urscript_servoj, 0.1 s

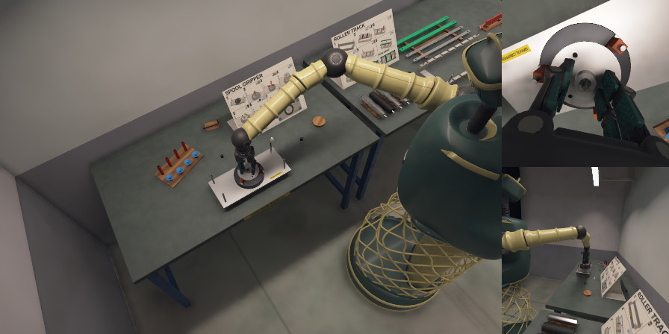R joints 104 -3 59 68 -64 -68 -49, 820 217 961, 0 -1 -100, 93 36 0, 41. Torso joints 702. Base. Camera 266 916 2289, 34 -44 -83, -88 -47 -11
servoj([1.8176, -0.0518, 1.0379, 1.1869, -1.1149, -1.1912, -0.8607])
rq_move(161)
set_torso([0.702])
set_base([0.000, 0.000, 0.0000])

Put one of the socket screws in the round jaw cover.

servoj([1.8198, -0.0513, 1.0385, 1.1875, -1.1137, -1.1923, -0.8611])
set_base([0.000, 0.000, 0.0001])
